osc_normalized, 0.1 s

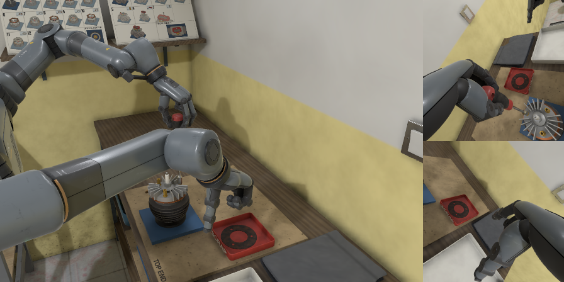R 516 -339 284, 0 1 -100, 94 35 0, 71, tips 17 -13 122, 29 105 124, 6 43 74, -13 40 66. L 547 18 349, 0 1 -100, -73 69 1, 25, tips 17 -27 123, 25 -68 124, 6 -69 124, -13 -41 57. Base. Camera 222 -862 738, 40 81 -43, 89 -45 -2

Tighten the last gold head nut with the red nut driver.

[0.000, 0.000, 0.000, 0.000, 0.000, 0.000, -0.47, 0.000, 0.000, 0.000, 0.000, 0.000, 0.000, 0.000, 0.000, 0.000, 0.000, 0.000, 0.000, -0.002, 0.000, 0.003, 0.000, 0.003, -0.293, 0.79, 0.000, 0.000, 0.000, 0.000, 0.000, 0.000, 0.000, 0.000, 0.000, 0.000, 0.000, 0.000, 0.000, 0.000, 0.000]
